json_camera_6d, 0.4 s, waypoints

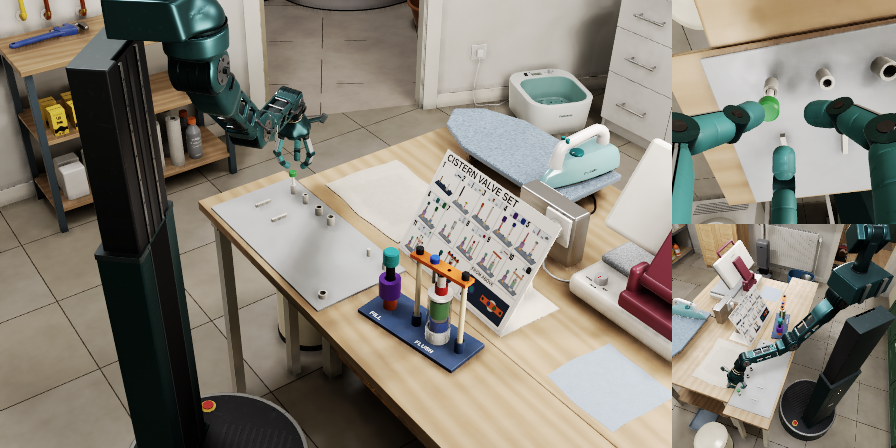R -116 -180 2510, 2 82 57, -9 57 -81, 35, tips 0 -25 152, 22 13 152, -22 13 152. Base. Camera 1431, -1 -81 -58
{"arm": {"position": [-0.116, -0.180, 2.510], "rotation": [0.996, 0.039, -0.084, -0.091, 0.572, -0.815], "gripper": 0.035, "thumb": [0.000, -0.025, 0.152], "index": [0.022, 0.013, 0.152], "middle": [-0.022, 0.013, 0.152]}, "base": [0.000, 0.000, 0.000]}

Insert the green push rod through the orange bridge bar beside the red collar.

{"arm": {"position": [-0.127, -0.178, 2.526], "rotation": [0.996, 0.038, -0.083, -0.089, 0.579, -0.810], "gripper": 0.034, "thumb": [0.000, -0.025, 0.152], "index": [0.022, 0.013, 0.152], "middle": [-0.022, 0.012, 0.152]}, "base": [0.000, 0.000, 0.000]}
